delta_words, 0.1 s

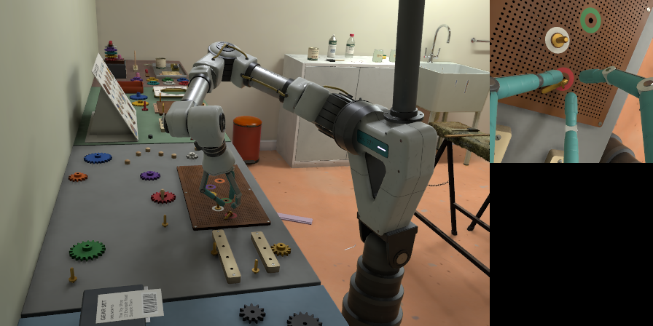R -11 569 1125, 20 90 39, 95 -27 13, 23, tips 0 -18 200, 15 8 200, -15 8 200. Base. Camera 625, 2 37 93, 100 -6 0

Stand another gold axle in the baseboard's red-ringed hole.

R left 5 up 1 near 5 tipaway 10 cw 5 tipright 3 open 1t500501500i500500500m500500500 B500500500
